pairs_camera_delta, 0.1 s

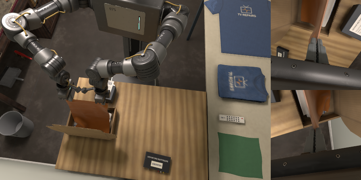R -374 51 1093, -3 58 82, -11 81 -58, 2. L -183 71 1084, -3 57 82, 12 -81 57, 2. Base. Camera 1295, 1 -39 -92

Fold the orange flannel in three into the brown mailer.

R: position x=-1 y=-2 z=-2 rotation rx=+0.3 ry=-0.1 rz=+0.1 grip=-2 | L: position x=+1 y=-1 z=-1 rotation rx=+0.3 ry=+0.2 rz=-0.1 grip=-1 | base forward=+0 left=+0 turn_left=+0.0
